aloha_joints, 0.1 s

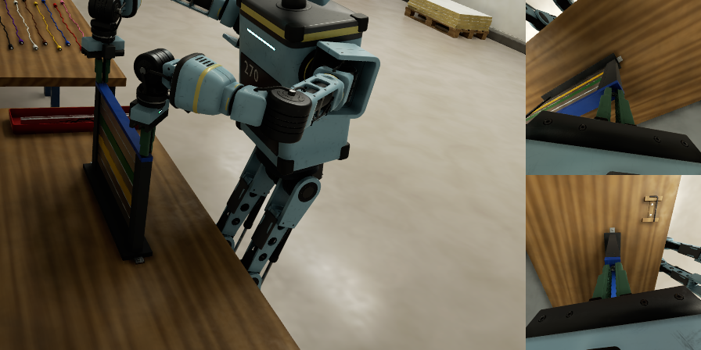R joints 118 37 -111 92 -76 80 129, 498 -212 321, -1 0 -100, -98 -21 1, 9. L joints 102 41 -88 93 91 -92 -170, 498 221 321, 0 -1 -100, 68 74 0, 9. Torso joints 505. Base. Camera 889 1297 946, -49 -72 -49, -87 46 20
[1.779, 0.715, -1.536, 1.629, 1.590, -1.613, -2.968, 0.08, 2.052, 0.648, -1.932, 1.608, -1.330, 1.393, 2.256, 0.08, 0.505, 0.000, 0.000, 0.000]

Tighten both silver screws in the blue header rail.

[1.783, 0.716, -1.534, 1.630, 1.590, -1.615, -2.968, 0.05, 2.093, 0.639, -1.984, 1.616, -1.306, 1.355, 2.743, 0.06, 0.504, 0.000, 0.000, 0.000]
